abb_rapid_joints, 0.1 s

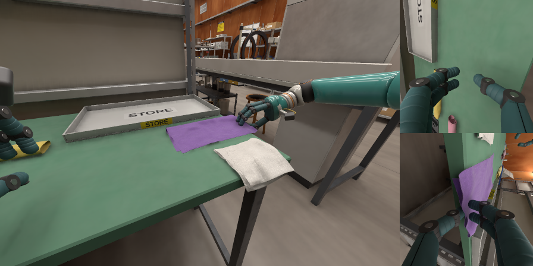R joints 41 55 -27 45 131 -83 -107, 524 -363 3, 24 87 -42, 1 43 90, 2, tips 0 -8 146, 12 11 148, -12 11 146. L joints 86 57 -84 138 -138 84 -72, 417 109 88, 61 -6 -79, -79 -6 -61, 22, tips 0 20 145, 12 -19 146, -12 -19 146. Torso joints 483. Base. Head -26 29. Camera 190 -40 206, 79 -38 -48, -44 -90 0
T_ROB_R: MoveAbsJ [41.3,55.3,-26.6,44.7,130.7,-82.9,-107.0], vmax, fine, tool0;
T_ROB_R: g_MoveTo 2.2;
T_ROB_R: Set_thumb [0.0,-8.1,145.9];
T_ROB_R: Set_index [11.5,10.9,147.8];
T_ROB_R: Set_middle [-11.5,11.4,146.4];
T_ROB_L: MoveAbsJ [86.3,56.6,-84.3,138.2,-138.1,83.9,-71.6], vmax, fine, tool0;
T_ROB_L: g_MoveTo 22.5;
T_ROB_L: Set_thumb [0.0,20.4,145.1];
T_ROB_L: Set_index [11.5,-19.0,146.4];
T_ROB_L: Set_middle [-11.5,-19.4,146.0];
Set_torso [483.1];
Set_base [0.0,0.0,0.0];
Set_head [-25.9,28.5];

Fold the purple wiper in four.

T_ROB_R: MoveAbsJ [41.4,55.3,-26.6,44.6,130.6,-82.9,-107.1], vmax, fine, tool0;
T_ROB_R: g_MoveTo 0.0;
T_ROB_R: Set_thumb [0.0,-2.1,145.4];
T_ROB_R: Set_index [11.5,8.0,146.8];
T_ROB_R: Set_middle [-11.5,6.9,146.4];
T_ROB_L: g_MoveTo 22.9;
T_ROB_L: Set_thumb [0.0,21.1,145.1];
T_ROB_L: Set_index [11.5,-18.9,146.4];
T_ROB_L: Set_middle [-11.5,-19.9,146.0];
Set_base [0.2,-0.1,0.0];
Set_head [-25.7,28.5];
